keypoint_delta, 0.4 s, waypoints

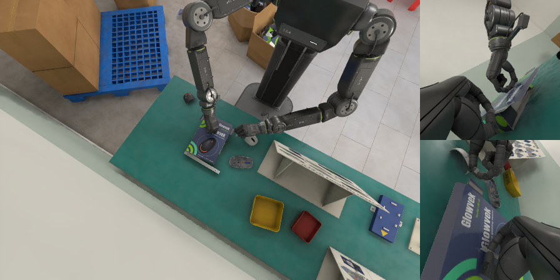R -7 954 351, -28 94 -19, 54 -1 -84, 0, tips 14 33 89, 16 41 90, 5 38 53, -9 36 47, -18 35 43. L 122 947 336, -70 71 -12, 70 71 12, 0, tips 14 -34 90, 16 -41 91, 6 -38 52, -9 -36 47, -18 -35 43. Base. Camera 1776, -1 95 30, 100 1 0

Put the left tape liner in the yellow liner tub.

R500509500498500506503501498t501509497i501492496m500500500r500500500l500500500 L504477497499500500499500500t502492496i502507496m500500501r500500500l500500500 B500500500
